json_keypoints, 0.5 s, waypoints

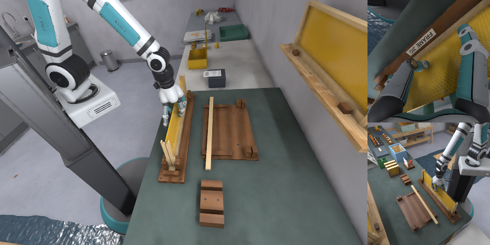R 320 -313 966, 7 -8 -99, 59 -80 11, 8, tips 0 -10 146, 89 -29 145, 9 9 147, -7 10 147, -90 -29 145. Base. Camera 4 -782 1445, 42 58 -69, 72 -68 -13
{"arm": {"points": [311.4, -303.4, 1085.3, 311.8, -301.9, 964.5, 328.0, -324.0, 967.5], "thumb": [0.0, -10.3, 145.8], "index": [88.9, -29.2, 145.0], "middle": [8.6, 9.2, 147.4], "ring": [-7.2, 10.0, 147.2], "little": [-89.9, -28.8, 145.0]}, "base": [0.0, 0.0, 0.000]}

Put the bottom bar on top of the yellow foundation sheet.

{"arm": {"points": [308.1, -300.0, 1145.8, 305.7, -294.6, 1024.5, 327.7, -324.6, 1028.5], "thumb": [0.0, -16.1, 146.8], "index": [109.0, -35.5, 132.2], "middle": [10.7, 13.6, 146.9], "ring": [-9.6, 13.4, 146.8], "little": [-111.9, -35.9, 129.6]}, "base": [-0.1, -0.2, 0.000]}
